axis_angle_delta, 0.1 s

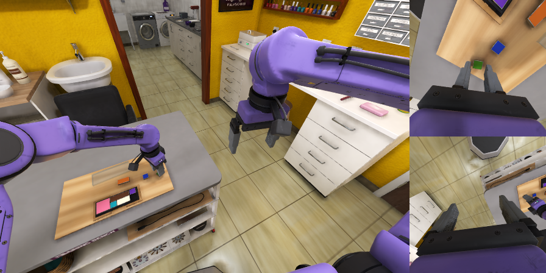R 378 -193 324, 0 0 -100, 0 100 0, 94. L 548 104 43, 0 0 -100, 79 62 0, 33. Base. Camera 130 -16 624, 70 -14 -70, -20 -98 0

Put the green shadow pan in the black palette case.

right position: 0.0 0.0 0.0
left position: 0.0 0.1 -0.9; rotation: -0.18 -0.67 -0.72 0.1
base: 0.0 0.0 0.0
